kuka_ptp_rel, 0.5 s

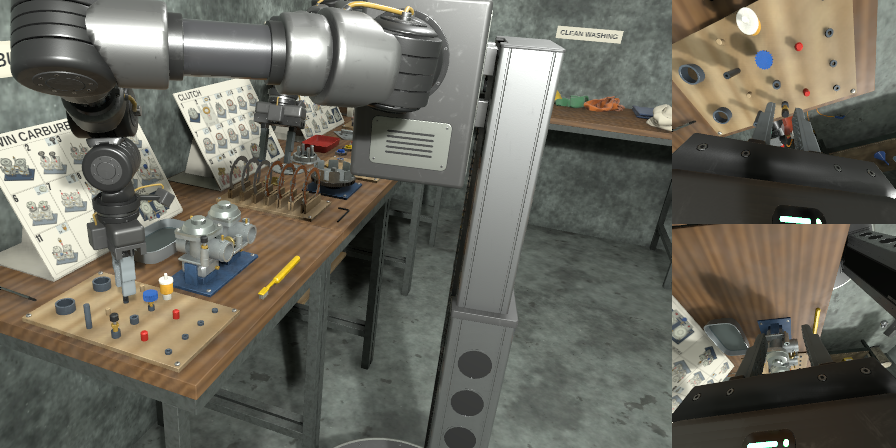R joints 93 50 -100 137 -63 -3 86, 377 -203 1048, 0 34 -94, -100 0 0, 48. L joints 96 35 -124 108 -59 -4 29, 477 273 950, -1 0 -100, -75 66 0, 25. Torso joints 851. Base. Camera -11 989 1428, 18 -90 -40, -97 -22 6

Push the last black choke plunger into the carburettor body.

R: PTP_REL {A1 0.08, A2 -0.04, A3 0.03, A4 0.13, A5 -0.04, A6 0.00, A7 0.18}
L: PTP_REL {A1 -6.00, A2 1.45, A3 1.51, A4 -5.77, A5 1.40, A6 -2.20, A7 -14.56}
